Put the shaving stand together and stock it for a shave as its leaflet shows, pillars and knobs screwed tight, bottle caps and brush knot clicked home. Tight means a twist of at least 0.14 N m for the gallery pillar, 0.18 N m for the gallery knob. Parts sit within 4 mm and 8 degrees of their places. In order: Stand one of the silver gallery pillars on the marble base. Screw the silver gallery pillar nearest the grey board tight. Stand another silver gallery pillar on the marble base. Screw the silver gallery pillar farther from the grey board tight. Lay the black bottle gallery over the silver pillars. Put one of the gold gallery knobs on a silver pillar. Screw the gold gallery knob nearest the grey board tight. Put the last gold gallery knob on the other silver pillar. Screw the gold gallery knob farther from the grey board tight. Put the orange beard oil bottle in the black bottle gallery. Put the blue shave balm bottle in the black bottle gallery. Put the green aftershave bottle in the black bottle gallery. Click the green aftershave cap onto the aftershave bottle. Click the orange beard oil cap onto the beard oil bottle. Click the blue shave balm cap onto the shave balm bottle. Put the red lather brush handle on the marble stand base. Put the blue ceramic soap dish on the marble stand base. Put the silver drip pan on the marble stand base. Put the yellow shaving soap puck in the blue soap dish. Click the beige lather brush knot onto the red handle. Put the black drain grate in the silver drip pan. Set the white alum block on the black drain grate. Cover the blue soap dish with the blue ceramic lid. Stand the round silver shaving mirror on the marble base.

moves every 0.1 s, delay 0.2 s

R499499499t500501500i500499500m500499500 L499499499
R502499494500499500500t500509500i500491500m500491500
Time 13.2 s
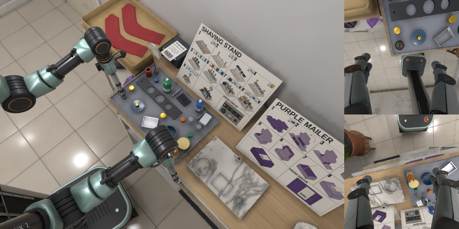C565 R493711301500600500445500584126t500425646i512574647m488574647e427666257 L438711388500600500555500416126t500575645i512426647m488426647e372667345

R506499486500496500500t500512500i500488500m500488500
R508499481500495500500t500511500i500489500m500489500
R509499479500494500500t500508499i500490499m500490499
R506499484t500506500i500489500m500489500
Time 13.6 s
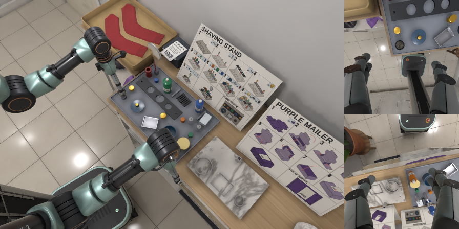C565 R495711296500600500442500581108t500436646i512562647m488562647e429667253 L438711388500600500555500416126t500575645i512426647m488426647e372667345

Rt500506500i500489500m500489500
Rt500506500i500488500m500488500
R499499501t500507500i500489500m500489500
Rt500508500i500489500m500489500
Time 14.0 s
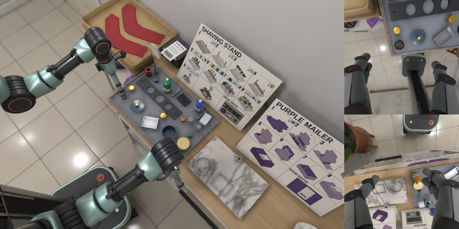C565 R497711292500600500439500579088t500444646i512549647m488549647e431668249 L438711388500600500555500416126t500575645i512426647m488426647e372667345

Rt500508500i500488500m500488500
Rt500509500i500488500m500488500 B503498507
Rt500509500i500488500m500488500 B509495520
Rt500509500i500488500m500488500 B517490535
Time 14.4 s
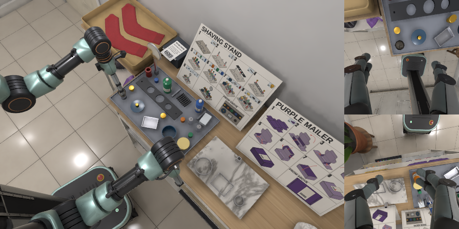C565 R497711293500600500439500579065t500453646i512535647m488535647e432668250 L437711388500600500555500417126t500575645i512426647m488426647e372667345

R502501500500499500500t500511500i500494500m500494500 B524487548
Rt500512500i500494500m500494500 B530484559
Rt500512500 B535483568
Rt500502499i500497499m500497499 B537482573
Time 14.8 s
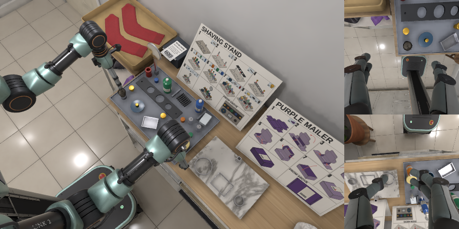C565 R504711311500600500428500570042t500466646i512525647m488525647e445668260 L432711398500600500566500425126t500575645i512426647m488426647e373667347

Rt500509497i500491497m500491497 B537482574
R497498500t500502500i500499500m500499500 B535482572
Rt500510498i500495499m500495499 B533483568
Rt500514496i500492498m500492498 B530485560
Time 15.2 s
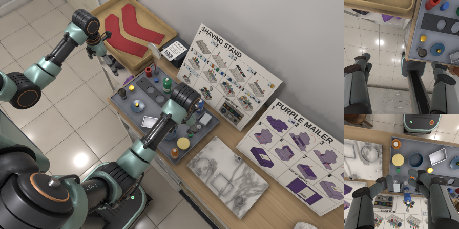C565 R510711342500600500415500553027t500474644i512519645m488519645e462668279 L421711412500600500580500440126t500575645i512426647m488426647e374667349

Rt500501501i500503501m500503501 B524488548
B516491533
B508495518
hold
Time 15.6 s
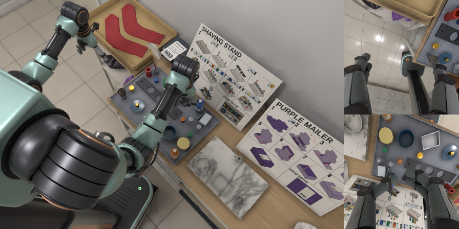C565 R510711364500600500408500540023t500479645i512519646m488519646e472668295 L412711420500600500588500453126t500575645i512426647m488426647e374667350

hold
Rt500499500i500501500m500501500
hold
hold
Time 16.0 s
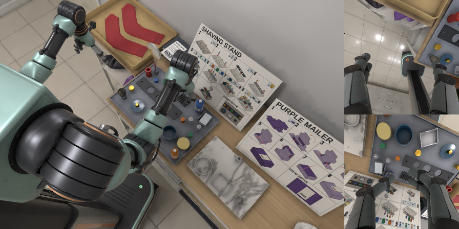C565 R508711365500600500408500539029t500477646i512522647m488522647e472668296 L410711419500600500589500454126t500575645i512426647m488426647e374667350

hold
hold
hold
hold
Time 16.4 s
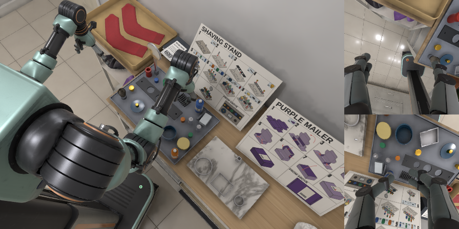C565 R509711366500600500408500539030t500476646i512523647m488523647e473668296 L411711420500600500589500454126t500575645i512426647m488426647e374667350

R507509493500499500500
R516521488500497500500
R524534482500494500500
R526542480501492500500
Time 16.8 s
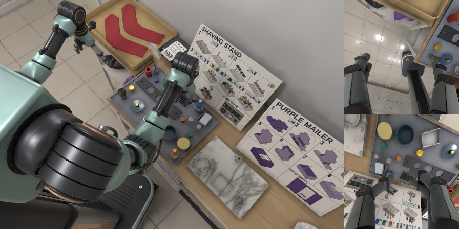C565 R512715363500600500407500537030t500476646i512523647m488523647e475668293 L411711420500600500589500454126t500575645i512426647m488426647e374667350

R520540483501493500500
R512531489501496500500
R504516496500498499500
hold
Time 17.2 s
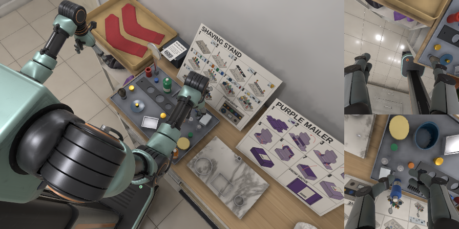C565 R521731357499600500404499528030t500476646i512523647m488523647e482669287 L411711420500600500589500454126t500575645i512426647m488426647e374667350

hold
hold
hold
hold
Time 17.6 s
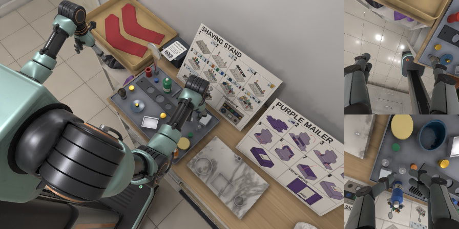C565 R521733357500600500404500528030t500476646i512523647m488523647e482669287 L411711420500600500589500454126t500575645i512426647m488426647e374667350

R499499498
R499498498
hold
hold
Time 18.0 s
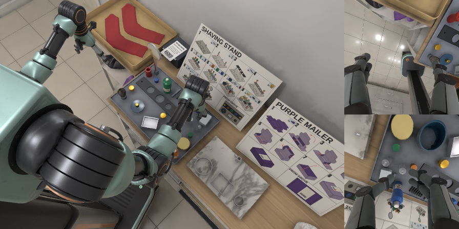C565 R521733356500600500404500528030t500476646i512523647m488523647e482669287 L411711420500600500589500454126t500575645i512426647m488426647e374667350

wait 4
R499506500
R498514500501500501500
R498517500
R500517499500500500500
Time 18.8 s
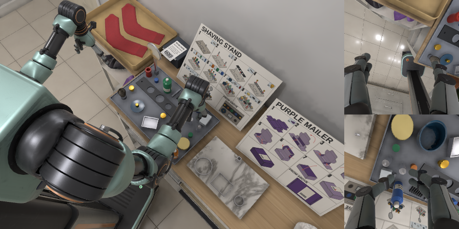C565 R521735356500600500404500528030t500476646i512523647m488523647e482669287 L411711420500600500589500454126t500575645i512426647m488426647e374667350

R500516500
R499514500
R499510499
R499505499
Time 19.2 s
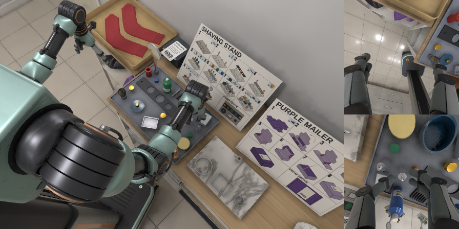C565 R521742357500600500404500528030t500476646i512523647m488523647e482668289 L411711420500600500589500454126t500575645i512426647m488426647e374667350

R500501499
hold
hold
Rt500505500i500495500m500495500
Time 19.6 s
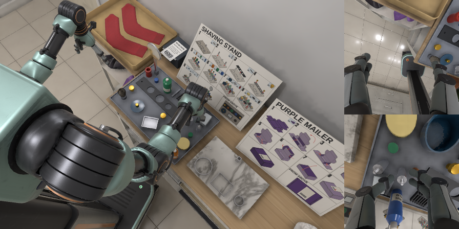C565 R521744357500600500404500528030t500476646i512523647m488523647e482668289 L411711420500600500589500454126t500575645i512426647m488426647e374667350

hold
Rt500505500i500495500m500495500
Rt500505500i500495500m500495500
Rt500505500i500495500m500495500
Rt500505500i500495500m500495500
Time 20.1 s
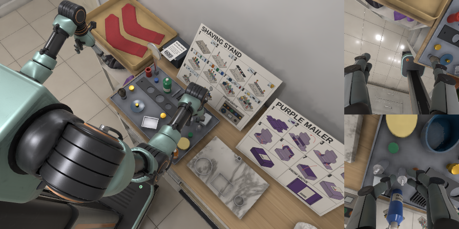C565 R521744357500600500404500528020t500481646i512518647m488518647e482668289 L411711420500600500589500454126t500575645i512426647m488426647e374667350

Rt500505500i500495500m500495500
Rt500501500i500499500m500499500
Rt500510496i500492497m500492497
Rt500520490i500485493m500485493
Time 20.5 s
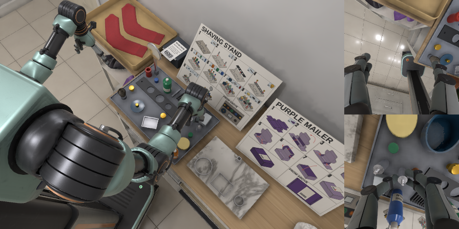C565 R521744357500600500404500528012t500485646i512514647m488514647e482668289 L411711420500600500589500454126t500575645i512426647m488426647e374667350

Rt500527485i500480490m500480490
Rt500525486
R499491499500499500500i500480491m500480491
R499477499500498500500
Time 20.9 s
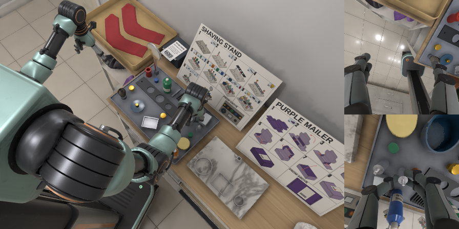C565 R521744357500600500404500528008t500487645i512512646m488513646e482668289 L411711420500600500589500454126t500575645i512426647m488426647e374667350

R502462496501493500500
R506450491501486501500
R510451483500481502500
R516461476500479502500
